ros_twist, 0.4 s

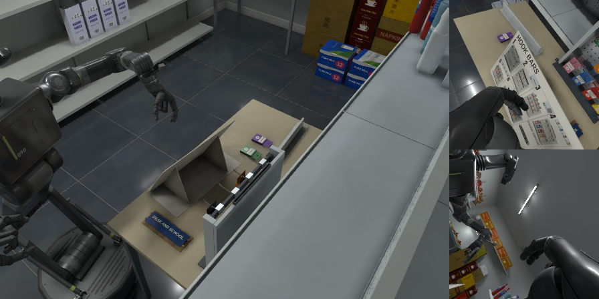R 407 -315 494, 32 88 -35, -40 46 79, 63, tips 15 8 124, 24 86 125, 7 86 125, -10 40 66, -22 39 59. L 419 332 372, 26 -68 -69, -42 -72 55, 63, tips 15 -7 124, 24 -86 126, 6 -85 125, -10 -40 66, -21 -39 60. Base. Camera 1045 -553 1279, -27 64 -71, 92 39 0

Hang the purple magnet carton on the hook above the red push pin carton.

right_twist: {linear: {x: -0.001, y: 0.001, z: 0.001}, angular: {x: 0.00, y: 0.00, z: 0.00}}
right_gripper: {position: 0.063}
right_thumb: {thumb_x: 0.000, thumb_y: 0.000, thumb_z: 0.000}
right_index: {index_x: 0.000, index_y: 0.000, index_z: 0.000}
right_middle: {middle_x: 0.000, middle_y: 0.000, middle_z: 0.000}
right_ring: {ring_x: 0.000, ring_y: 0.000, ring_z: 0.000}
right_little: {little_x: 0.000, little_y: 0.000, little_z: 0.000}
left_twist: {linear: {x: -0.001, y: 0.001, z: 0.000}, angular: {x: 0.00, y: 0.00, z: 0.00}}
left_gripper: {position: 0.063}
left_thumb: {thumb_x: 0.000, thumb_y: 0.000, thumb_z: 0.000}
left_index: {index_x: 0.000, index_y: 0.000, index_z: 0.000}
left_middle: {middle_x: 0.000, middle_y: 0.000, middle_z: 0.000}
left_ring: {ring_x: 0.000, ring_y: 0.000, ring_z: 0.000}
left_little: {little_x: 0.000, little_y: 0.000, little_z: 0.000}
cmd_vel: {linear: {x: 0.030, y: 0.136}, angular: {z: -0.008}}
